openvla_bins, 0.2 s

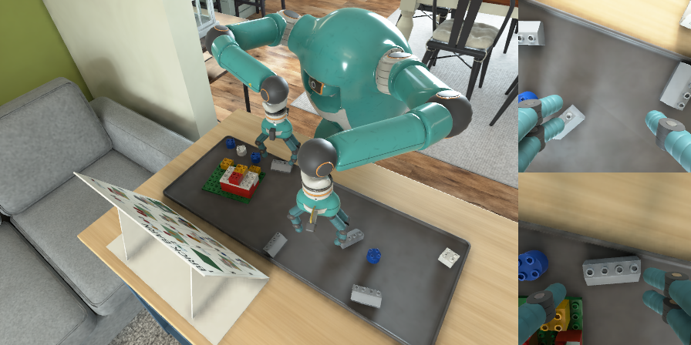R 59 -51 1029, 8 69 72, 94 20 -29, 71, tips 0 -45 145, 12 43 147, -12 43 147. L 138 136 776, 14 70 70, -93 -16 34, 75, tips 0 47 146, 12 -46 147, -12 -45 147. Base. Camera 775, -8 -69 -72

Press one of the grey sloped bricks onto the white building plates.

128 128 128 128 128 128 144 128 128 128 128 128 128 128 128 128 159 158 109 129 123 128 154 128 128 128 128 128 128 128 128 128 128 128 128
